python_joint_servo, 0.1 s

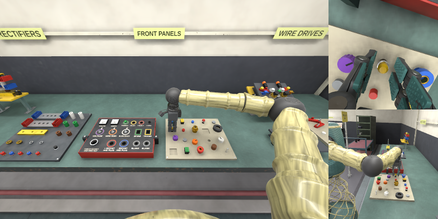R joints 87 50 88 112 -93 -87 -15, 678 -186 852, 0 0 -100, 98 -21 0, 36. Torso joints 578. Base. Head -12 38. Camera 123 -19 1441, 77 -16 -61, -21 -98 0
arm.servo_j([1.520, 0.867, 1.535, 1.958, -1.621, -1.519, -0.265])
arm.gripper.move(0.036)
torso.move(0.578)
base.move(0.000, 0.000, 0.000)
head.move(-0.209, 0.668)

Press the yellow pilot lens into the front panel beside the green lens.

arm.servo_j([1.520, 0.867, 1.535, 1.958, -1.622, -1.517, -0.265])
arm.gripper.move(0.000)
head.move(-0.208, 0.668)
